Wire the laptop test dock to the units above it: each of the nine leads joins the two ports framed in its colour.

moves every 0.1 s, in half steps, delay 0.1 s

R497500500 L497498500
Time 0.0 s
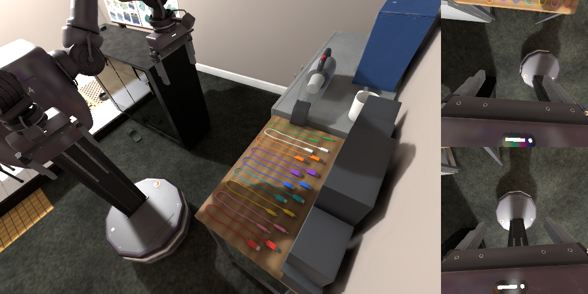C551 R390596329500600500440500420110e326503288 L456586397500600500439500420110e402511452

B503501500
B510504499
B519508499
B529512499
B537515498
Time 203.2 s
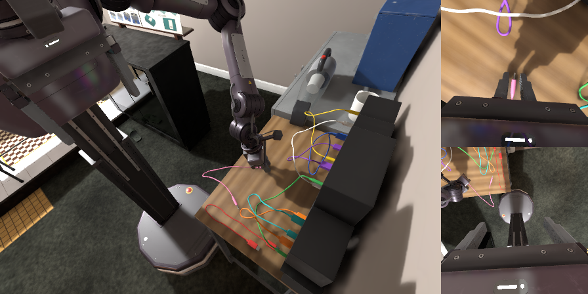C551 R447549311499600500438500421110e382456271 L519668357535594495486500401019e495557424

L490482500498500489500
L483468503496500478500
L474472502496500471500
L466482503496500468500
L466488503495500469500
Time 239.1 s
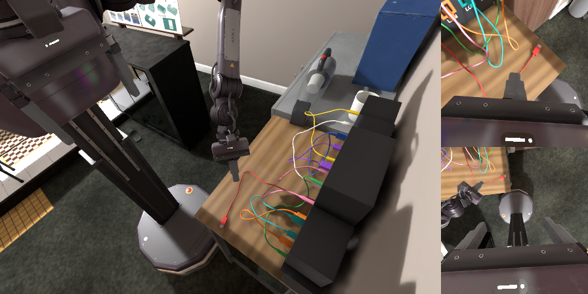C551 R447549311499600500438500422110e382456271 L489650333504581442400500492000e500540428

L451538431503532500531e522536413
L462542432503528500500
L474544436503522500500
L483538451503516500500
L491524467500510500500
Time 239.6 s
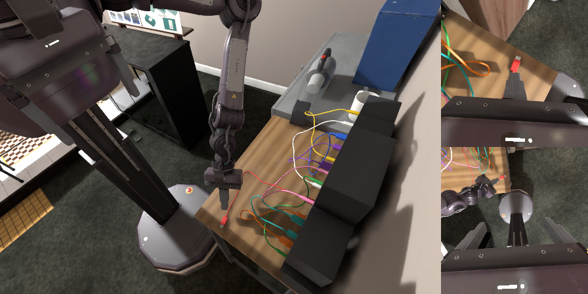C551 R447549311499600500438500421110e382456271 L478662315489583445402500519000e504550407

L494512484500504500500
hold
hold
hold
hold
hold
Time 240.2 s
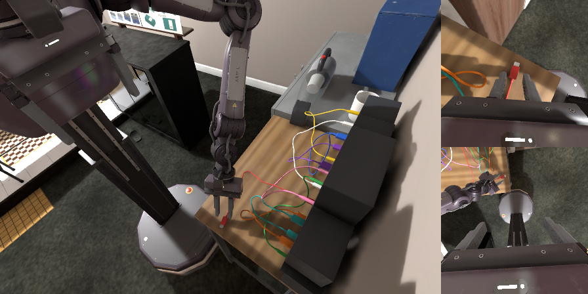C551 R447549311499600500438500421110e382456271 L478665312488583445402500522031e504553401

L496504488
L493510478
L491514481
L495516489
L498510496
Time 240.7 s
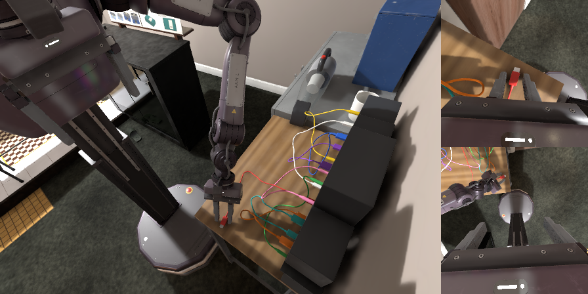C551 R447549311499600500438500422110e382456271 L477667309488583446402500522031e503555398

hold
hold
L497498500500500500476
hold
hold
hold
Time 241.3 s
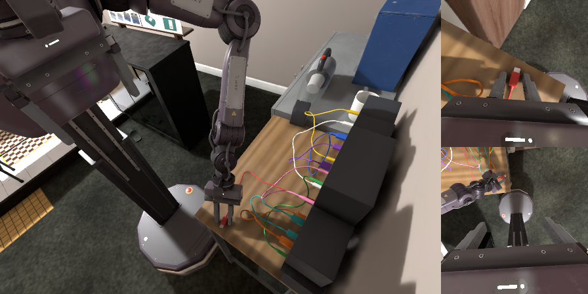C551 R447549311499600500438500421110e382456271 L477668309488583446402500522028e502556397

hold
hold
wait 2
L500480514500498500500e508484513
L504460532500492500500e512470535
L518446544500480500500e508464562
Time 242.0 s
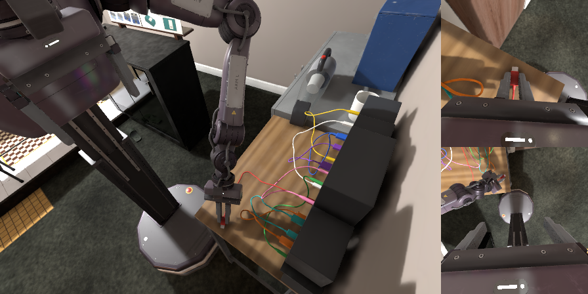C551 R447549311499600500438500421110e382456271 L477667310488583445402500521014e503555398

L532436552500470500500e503460573
L544434555500468500500e499454578
L554438555498466499500e493454576
L561448555500466500500
L567454554500466500500
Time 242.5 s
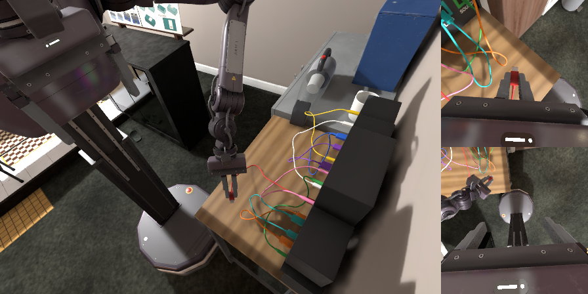C551 R447549311499600500438500421110e382456271 L488650324503583444400500495014e503543419

L573458553500466500500
L574460554501466498500
L576462556501466498500
L574460554500466500500
L574460554500466500500
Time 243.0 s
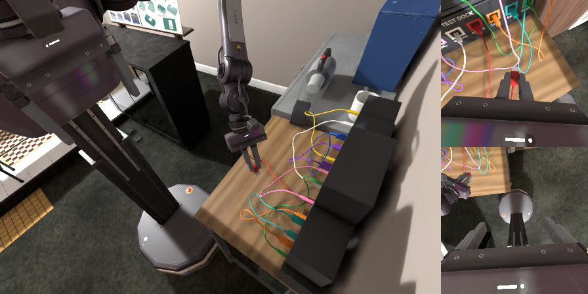C551 R447549311499600500438500422110e382456271 L508638340521583448407500463014e497533436

L574462554500466500500
L575462553500464500500
L576462548501466498500
L575468528501466498500
L577478502500468500500
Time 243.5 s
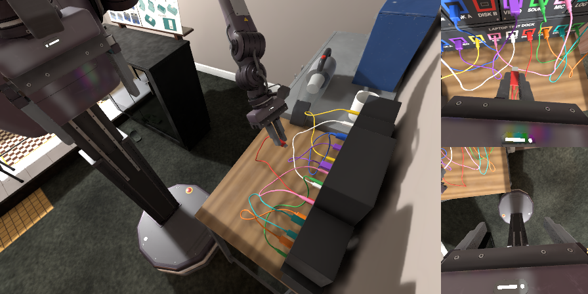C551 R447549311499600500438500421110e382456271 L530628355537583458425500434014e490527445

L577486471500474500500e542508451
L574494450501482498500e551510433
L567498447501492498500
L554500455
L539498469
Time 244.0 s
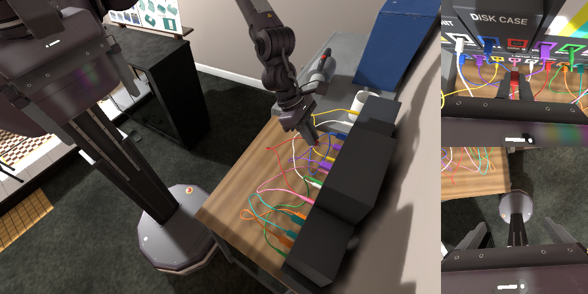C551 R447549311499600500438500422110e382456271 L551625347545583467440500420014e499529433

L524500480
L510498490
L501498496
hold
hold
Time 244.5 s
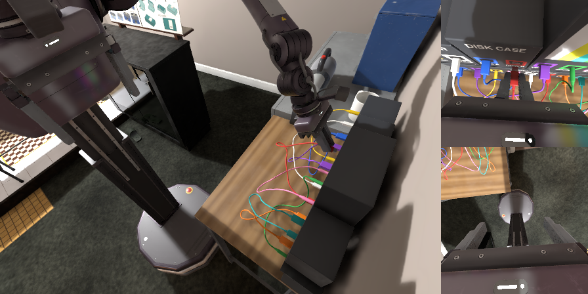C551 R447549311499600500438500421110e382456271 L558626342545583466440500420014e502531427

L500498497
L501498496
L503498495
L503498495
L503498495
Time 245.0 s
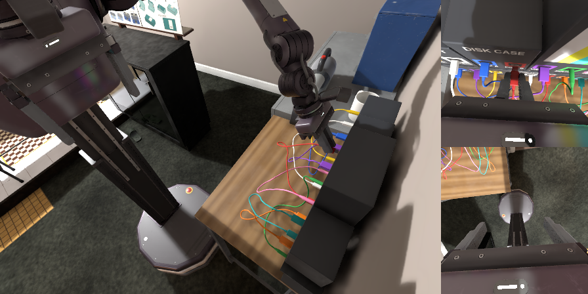C551 R447549311499600500438500422110e382456271 L559626341545583466440500420014e503531426

L505496493
L510496490
L516496484500500500500
L520496482
L525494478
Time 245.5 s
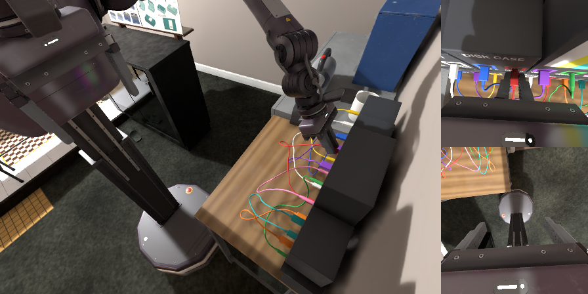C551 R447549312500600500438500421110e382456271 L561626340544584467440500420014e504531424

L524494480
hold
hold
L507496493
L498498499
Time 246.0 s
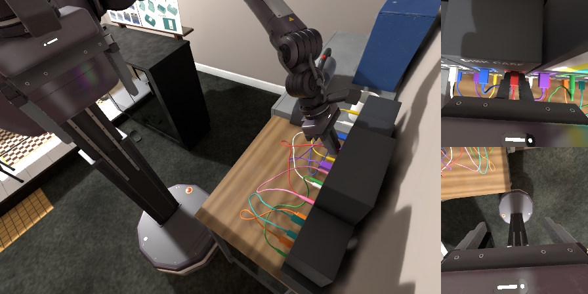C551 R447549312500600500438500421110e382456271 L561626339543584468440500420014e505532422

L494498501
L494498501
hold
hold
hold
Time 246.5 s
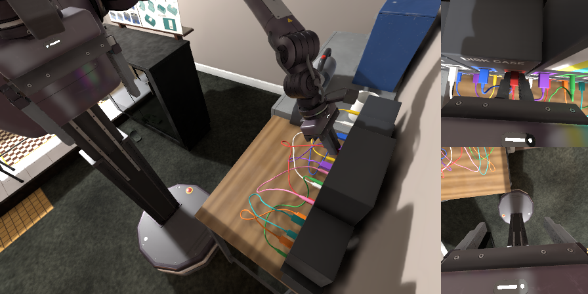C551 R447549311499600500438500422110e382456271 L561626339544583467440500420014e504532424

hold
L496496499500500500511
L498496499
hold
hold
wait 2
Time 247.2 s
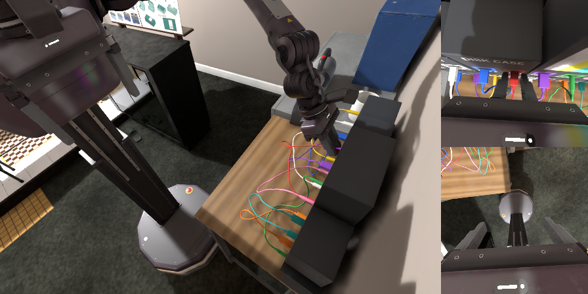C551 R447549311499600500438500421110e382456271 L561626339544583467440500420025e504532424

hold
hold
L481478509
L463458521498500496500
L443448533495500494500
L422448541495500494500
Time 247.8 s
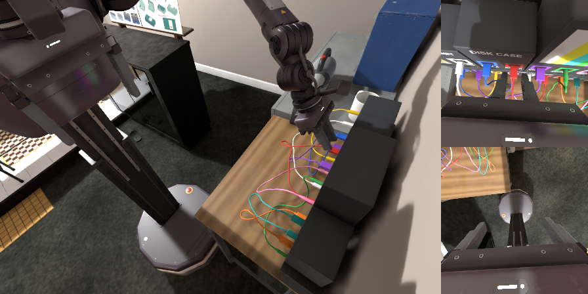C551 R447549311499600500438500421110e382456271 L557620342546582466440500420025e502530429

L414450542494500491500
L410458542492500490540
L408462541492500490540
L409460539492500490540
L412462538494500491540e422480560
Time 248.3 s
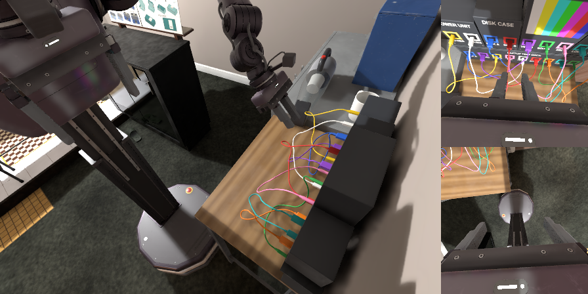C551 R447549311499600500438500422110e382456271 L533607354553575461440500420032e486524450

L419466536493500493540e420480551
L436472529493500493540
L453482521496502495540
L477490508500502497540
L493496500500500500540
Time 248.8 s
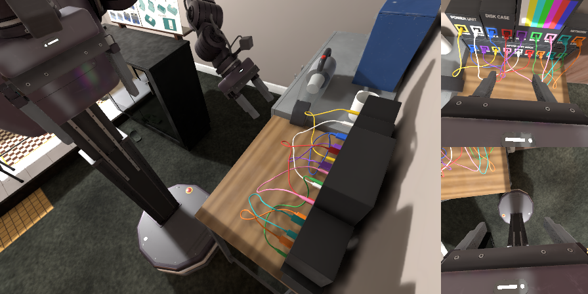C551 R447549311499600500438500421110e382456271 L515600362557570457440500420075e466517462

L498500499500500500528
hold
hold
hold
hold
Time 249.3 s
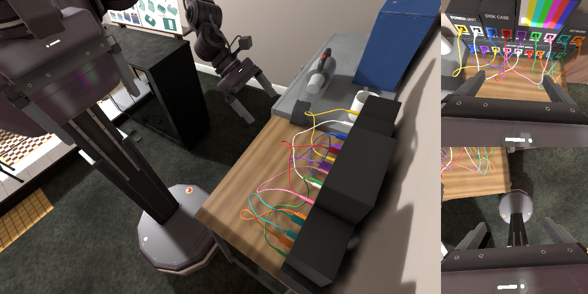C551 R447549311499600500438500421110e382456271 L515600362557570457440500420110e465517462

hold
hold
hold
hold
hold
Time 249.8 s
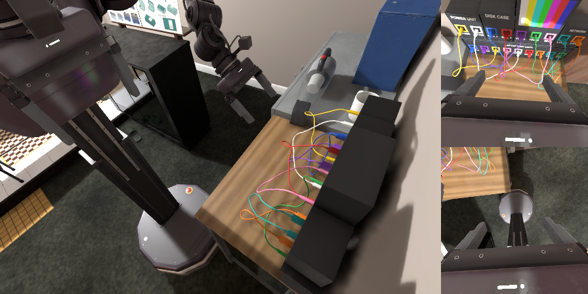C551 R447549311499600500438500421110e382456271 L515600362557570457440500420110e465517462

hold
hold
hold
hold
hold
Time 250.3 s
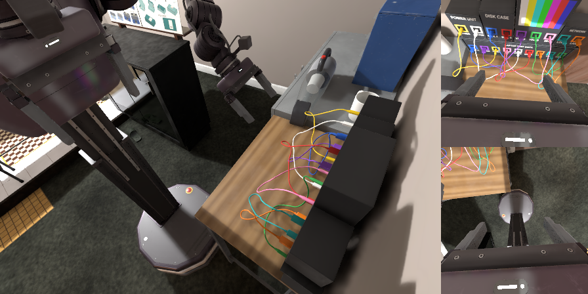C551 R447549311499600500438500421110e382456271 L515600362557570457440500420110e465517462

hold
hold
hold
hold
hold
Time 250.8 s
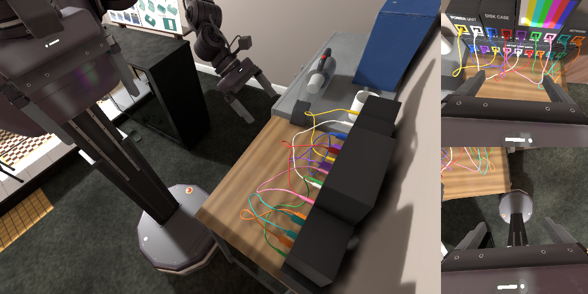C551 R447549311499600500438500421110e382456271 L515600362557570457440500420110e465517462

done
